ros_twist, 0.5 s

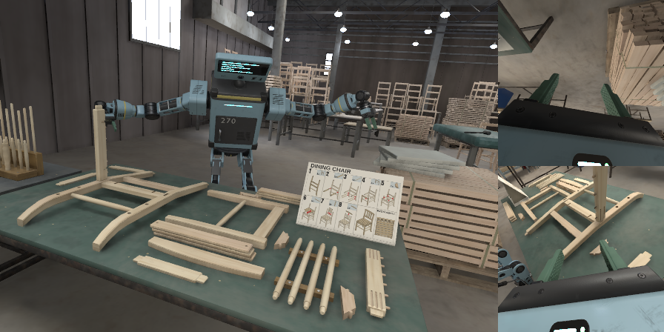R 221 -751 863, 75 44 -49, 51 -86 0, 68. L 271 842 986, 36 31 -88, -65 76 0, 80. Base. Camera 2055 -163 1182, -96 13 -26, 12 99 8

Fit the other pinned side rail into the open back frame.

right_twist: {linear: {x: 0.000, y: 0.000, z: 0.000}, angular: {x: 0.00, y: 0.00, z: 0.00}}
right_gripper: {position: 0.068}
left_twist: {linear: {x: 0.000, y: 0.000, z: 0.000}, angular: {x: 0.00, y: 0.00, z: 0.00}}
left_gripper: {position: 0.080}
cmd_vel: {linear: {x: 0.113, y: 0.122}, angular: {z: -0.393}}
